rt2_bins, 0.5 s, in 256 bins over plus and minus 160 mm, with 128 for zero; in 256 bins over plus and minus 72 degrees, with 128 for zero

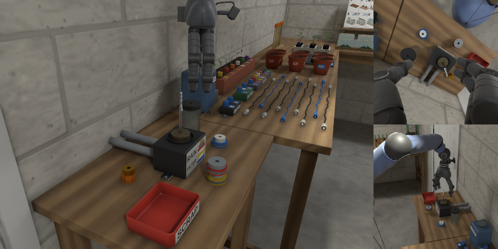R 694 -3 222, -1 1 -100, -70 71 1, 101, tips 0 -66 177, 15 58 178, -15 56 178. Camera 272 492 398, 61 -67 -42, -73 -68 2

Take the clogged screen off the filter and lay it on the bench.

0 131 168 81 129 129 128 147 128 139 128 128 116 128 128 117 128
